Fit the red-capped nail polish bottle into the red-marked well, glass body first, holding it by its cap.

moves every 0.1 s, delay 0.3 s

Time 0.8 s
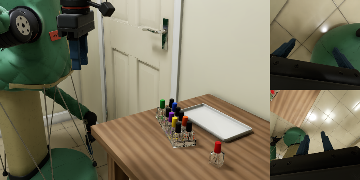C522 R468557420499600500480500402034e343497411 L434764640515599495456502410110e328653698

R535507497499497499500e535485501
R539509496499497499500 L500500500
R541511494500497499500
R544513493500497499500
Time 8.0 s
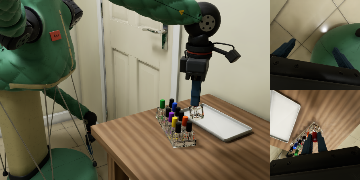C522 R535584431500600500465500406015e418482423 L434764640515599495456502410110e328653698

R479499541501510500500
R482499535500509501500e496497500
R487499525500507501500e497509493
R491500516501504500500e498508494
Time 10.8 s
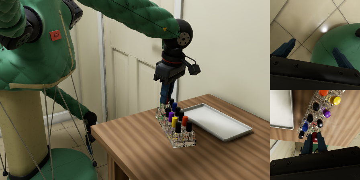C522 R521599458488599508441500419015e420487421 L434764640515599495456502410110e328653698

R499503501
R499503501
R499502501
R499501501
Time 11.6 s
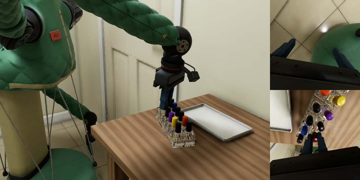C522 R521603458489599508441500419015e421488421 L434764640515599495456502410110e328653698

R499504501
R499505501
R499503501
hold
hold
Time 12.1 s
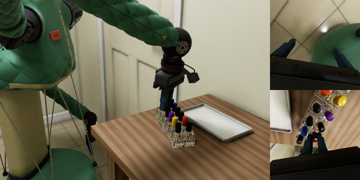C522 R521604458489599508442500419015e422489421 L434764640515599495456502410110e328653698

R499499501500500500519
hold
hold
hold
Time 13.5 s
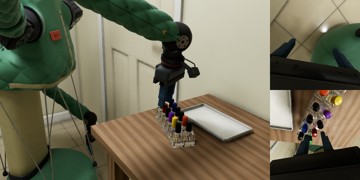C522 R521596458489599508441500419034e418485421 L434764640515599495456502410110e328653698

R500480501
R499490501
hold
hold
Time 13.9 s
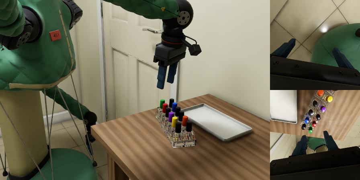C522 R521581459489599509442501419050e414481423 L434764640515599495456502410110e328653698

hold
hold
hold
hold
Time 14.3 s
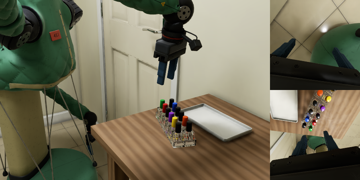C522 R521580458489599509441500419050e413481422 L434764640515599495456502410110e328653698

hold
hold
hold
hold
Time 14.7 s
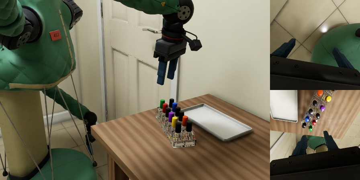C522 R520580458489599509441500419050e413481422 L434764640515599495456502410110e328653698

hold
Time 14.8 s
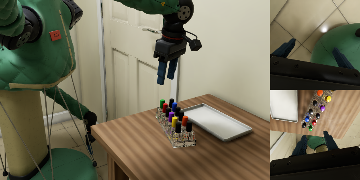C522 R520580458489599509441500419050e413481422 L434764640515599495456502410110e328653698

hold
hold
hold
hold
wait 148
done
